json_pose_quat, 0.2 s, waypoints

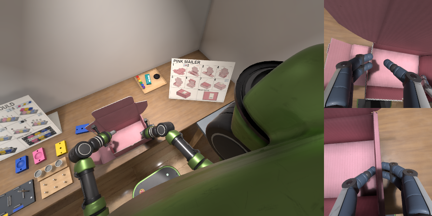R 426 -122 40, 53 -2 -85, -4 -100 0, 7, tips 0 -11 147, 12 13 145, -12 13 144. L 478 101 126, 47 -8 -88, 1 -100 9, 24, tips 0 21 145, 12 -20 147, -12 -20 147. Base. Camera 87 -34 914, 42 -26 -87, -52 -85 0
{"right": {"position": [0.426, -0.122, 0.040], "rotation": [0.007, 0.961, -0.017, 0.277], "gripper": 0.007, "thumb": [0.000, -0.011, 0.147], "index": [0.012, 0.013, 0.145], "middle": [-0.012, 0.013, 0.144]}, "left": {"position": [0.478, 0.101, 0.126], "rotation": [0.043, 0.970, 0.014, 0.241], "gripper": 0.024, "thumb": [0.000, 0.021, 0.145], "index": [0.012, -0.020, 0.147], "middle": [-0.012, -0.020, 0.147]}, "base": [0.000, 0.000, 0.000]}

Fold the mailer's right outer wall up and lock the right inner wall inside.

{"right": {"position": [0.426, -0.122, 0.038], "rotation": [0.006, 0.961, -0.018, 0.277], "gripper": 0.000, "thumb": [0.000, 0.020, 0.129], "index": [0.012, -0.007, 0.136], "middle": [-0.012, -0.006, 0.136]}, "left": {"position": [0.477, 0.067, 0.131], "rotation": [0.104, 0.971, 0.090, 0.194], "middle": [-0.012, -0.020, 0.146]}}
